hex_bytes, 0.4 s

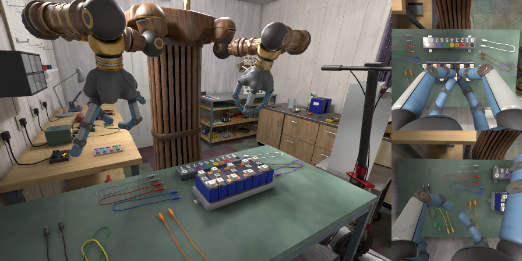R -236 175 541, -16 94 31, 93 25 -26, 20, tips 0 -22 161, 144 0 159, 0 18 160, -144 0 159. L 210 176 770, -16 94 31, 33 -25 91, 17, tips 0 20 176, 15 0 174, 0 -16 174, -16 0 174. Base. Camera 529, 0 33 94, 100 -1 0

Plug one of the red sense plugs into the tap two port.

800800800800800800E1B8007D283B8418007BF8008868627BF8007BF800800800800800800D8E800800800800800800800800800800800800800800800
